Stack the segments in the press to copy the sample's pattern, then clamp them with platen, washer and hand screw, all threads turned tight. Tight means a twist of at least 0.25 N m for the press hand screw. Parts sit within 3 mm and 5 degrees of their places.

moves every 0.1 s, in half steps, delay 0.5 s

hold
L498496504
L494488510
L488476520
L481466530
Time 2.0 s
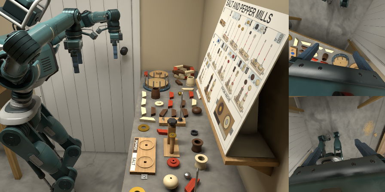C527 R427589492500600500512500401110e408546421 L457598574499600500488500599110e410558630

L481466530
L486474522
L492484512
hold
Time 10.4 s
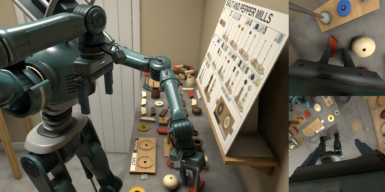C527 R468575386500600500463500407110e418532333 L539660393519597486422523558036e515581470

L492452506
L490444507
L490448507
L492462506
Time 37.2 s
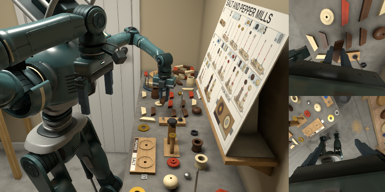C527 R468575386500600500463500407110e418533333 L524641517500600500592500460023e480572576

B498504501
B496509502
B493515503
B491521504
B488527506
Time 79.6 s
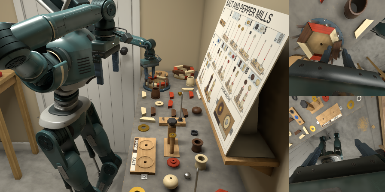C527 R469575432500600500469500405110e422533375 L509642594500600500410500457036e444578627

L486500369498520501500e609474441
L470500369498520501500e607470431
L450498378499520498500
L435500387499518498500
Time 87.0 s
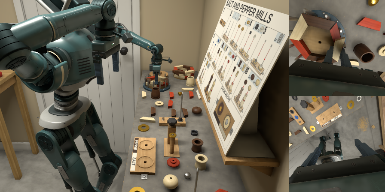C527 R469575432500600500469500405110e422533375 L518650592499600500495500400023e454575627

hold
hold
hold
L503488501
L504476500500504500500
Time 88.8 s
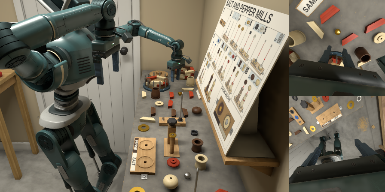C527 R469575432500600500469500405110e422532375 L549641579499600500416499446036e482569616

L516524497499514498500
L504516500
hold
hold
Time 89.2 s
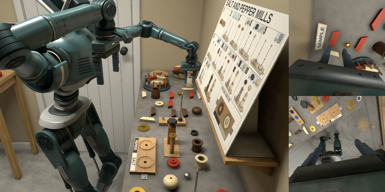C527 R469575432500600500469500405110e422533375 L568643572499600500400499500036e500568601

hold
hold
L500508500
L497518499502500499500
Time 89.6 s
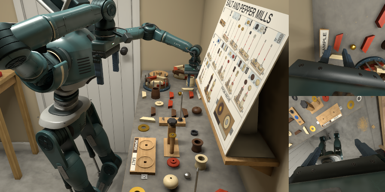C527 R469575432500600500469500405110e422533375 L572647571500600499401500510036e504570596

L497534497
L497546497
L497554499
L500552500
L500538500
L500524500
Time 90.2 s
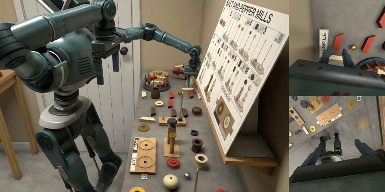C527 R469575432500600500469500405110e422533375 L571648571500600500401500510036e504571596

L500510500
hold
hold
L500500500500500500464
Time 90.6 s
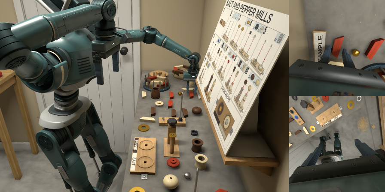C527 R469575432500600500469500405110e422533375 L571659570500600500401500510036e505575593

hold
hold
hold
hold
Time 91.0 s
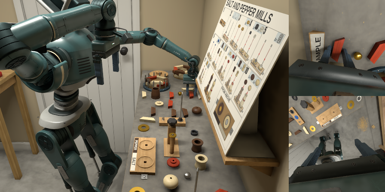C527 R469575432500600500469500405110e422533375 L571662570500600500401500510036e506577593

hold
hold
hold
L500488500
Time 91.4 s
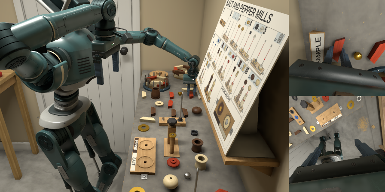C527 R469575432500600500469500405110e422533375 L571662570500600500401500510023e506577593

L500472500
L500446500
L499426503500498500500
L493420505500488500500
L486430508500472500500e480466524
L475456518500450500500e475472528
L463480525500428500500
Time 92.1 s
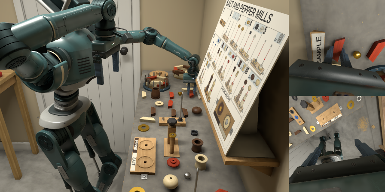C527 R469575432500600500469500405110e422533375 L571658570500600500401500510023e505574594

L454494534498410501500
L448498536497398499500
L445500540500394500500
L445500538500392500500
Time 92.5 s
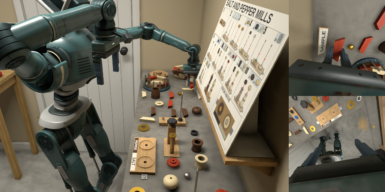C527 R469576432500600500469500405110e422533375 L569643572501600500400501496023e500567600

L446500537498392501500
L445502540498392501500
L445502540500392500500e443508534
L445500538500392500500
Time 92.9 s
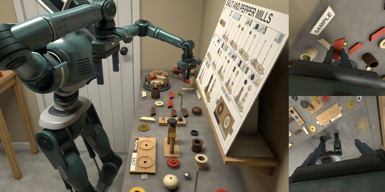C527 R469575432500600500469500405110e422533376 L560641578501600500418500442023e493567607

L448500536500396500500
L450500535500400500500
L457500532500412500500
L466502526500432500500
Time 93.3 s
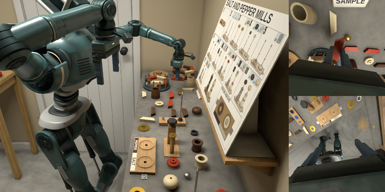C527 R469575432500600500469500405110e422533375 L547641587500600500493500400023e478570618

L477506517498452501500
L486506508498472501500
L495504502500488500500
hold
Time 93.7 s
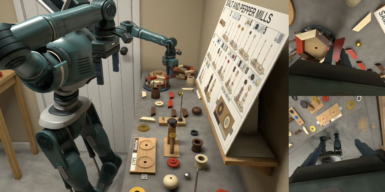C527 R469576432500600500469500405110e422533375 L537641594500600500557500418023e469572623

L500500500
hold
hold
hold
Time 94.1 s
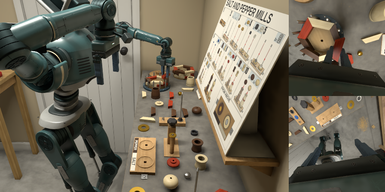C527 R469575432500600500469500405110e422533375 L532642598500600500583500445023e463574625

hold
L501512502
L502524504498500501500
L501532502
L500532500
L498524496
L498514495
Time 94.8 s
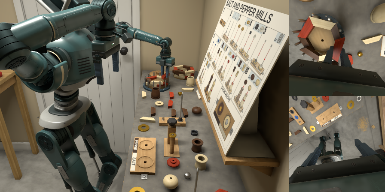C527 R469575432500600500469500405110e422533375 L532642598500600500584500446023e462574625

L498506496
L499502498
hold
hold
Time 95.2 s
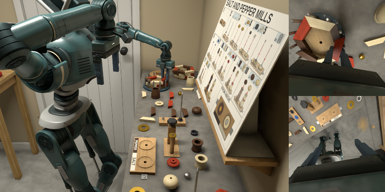C527 R469575432500600500469500405110e422533375 L532648599500600499584500446023e464573624

hold
L500500500500500500513
hold
hold
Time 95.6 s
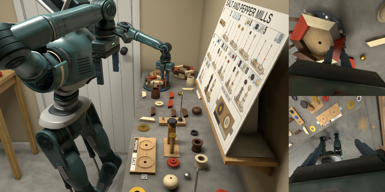C527 R469575432500600500469500405110e422533375 L532650598500600499584500446023e464573624

hold
hold
hold
L502488499
L502474495
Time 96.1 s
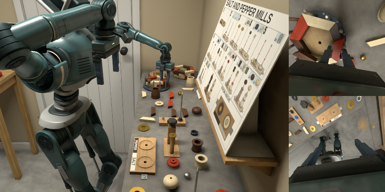C527 R469575432500600500469500405110e422533375 L532650598500600499584500446036e464573624

L506460478500496500500
L512456458500490500500
L521468425500486500500
L530486399500480500500
Re501500502 L532496381500476500500e589476458
L535500373500474500500
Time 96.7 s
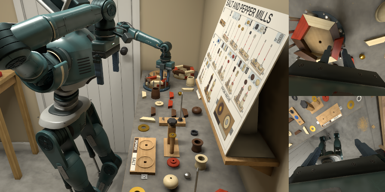C527 R469575432500600500469500405110e422533375 L532647597500600499584500446036e464573624

L537498372500474500500
L534502369498474501500
L535500371498474501500
L536498373500474500500
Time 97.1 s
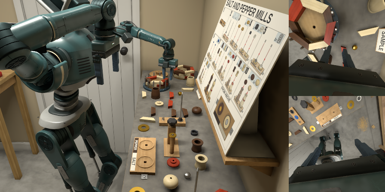C527 R469575432500600500469500405110e422533375 L537641580500600500590500457036e477570619

L536500373499474498500e574488401
L534502380499476498500
L530508395499480498500
L522518416500484500500
